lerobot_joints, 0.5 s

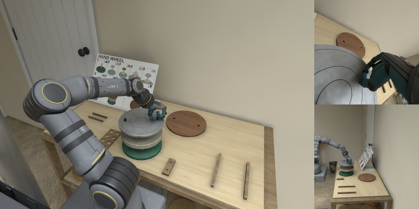R joints 85 -45 90 120 20 40 45, 451 53 160, -2 -2 -100, 71 -71 0, 3, tips 15 27 90, 16 47 91, 5 37 53. Torso joints 510. Base. Camera -190 -218 701, 77 33 -55, 41 -91 2
{"j1.pos": 85.1, "j2.pos": -44.6, "j3.pos": 90.0, "j4.pos": 119.8, "j5.pos": 20.2, "j6.pos": 39.5, "j7.pos": 44.9, "grip.pos": 4, "thumb_x.pos": 15.2, "thumb_y.pos": 26.8, "thumb_z.pos": 90.3, "index_x.pos": 16.2, "index_y.pos": 47.1, "index_z.pos": 91.4, "middle_x.pos": 5.2, "middle_y.pos": 37.4, "middle_z.pos": 53.1, "t1.pos": 509.8, "forward.pos": 0.0, "left.pos": 0.0, "turn_left.pos": 0.0}

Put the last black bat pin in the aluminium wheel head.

{"j1.pos": 85.1, "j2.pos": -44.6, "j3.pos": 90.0, "j4.pos": 119.8, "j5.pos": 20.2, "j6.pos": 39.6, "j7.pos": 44.9, "grip.pos": 7, "thumb_x.pos": 15.2, "thumb_y.pos": 24.6, "thumb_z.pos": 90.5, "index_x.pos": 16.0, "index_y.pos": 48.2, "index_z.pos": 91.4, "middle_x.pos": 5.2, "middle_y.pos": 37.5, "middle_z.pos": 53.9, "t1.pos": 509.8, "forward.pos": 0.0, "left.pos": -0.1, "turn_left.pos": 0.0}
